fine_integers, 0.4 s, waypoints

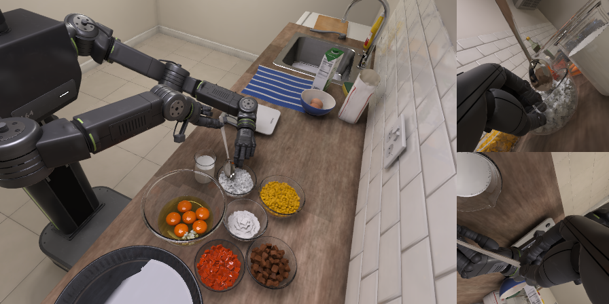R 576 190 172, 78 54 -32, -60 48 -64, 0, tips 14 33 104, 20 42 105, 4 44 105, -9 36 47, -18 35 43. L 657 180 47, 22 -58 -79, -26 74 -61, 1, tips 13 -33 104, 21 -46 105, 5 -46 105, -9 -36 47, -18 -35 43. Camera 798 -341 664, -22 65 -73, 90 42 10
57584,19019,17195,-11873,14814,-901,0,1361,3325,10443,2014,4207,10533,439,4350,10464,-869,3639,4719,-1830,3505,4270,65747,18037,4682,-4904,28201,-9658,55,1288,-3295,10428,2078,-4580,10525,467,-4639,10542,-859,-3602,4711,-1816,-3493,4289

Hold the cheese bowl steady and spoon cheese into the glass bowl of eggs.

58224,19018,14129,-11997,14488,-2118,0,1786,5137,9647,1581,2843,9859,430,3943,10260,-897,3575,4701,-1796,3508,4261,65718,18063,4687,-4898,28196,-9668,0,1399,-4202,10126,1914,-4007,10282,449,-4154,10328,-889,-3544,4685,-1781,-3493,4280
